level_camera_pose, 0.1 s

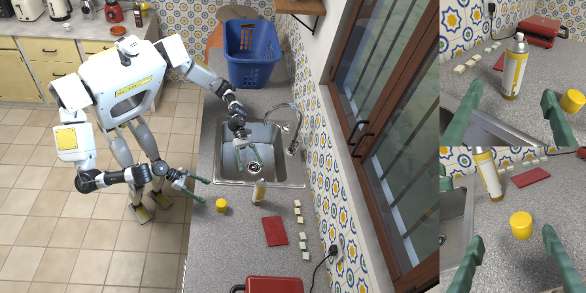R -23 1261 850, 85 51 -13, -17 3 -98, 95. L 209 1220 976, 30 37 -88, -95 2 -31, 95. Camera 2269, 3 74 67, 100 -4 0
R494815463585551487483503402095 L552805494530537412405502469095

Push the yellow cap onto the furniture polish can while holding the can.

R501820459583552481477501403095 L555809486532533411406501466095
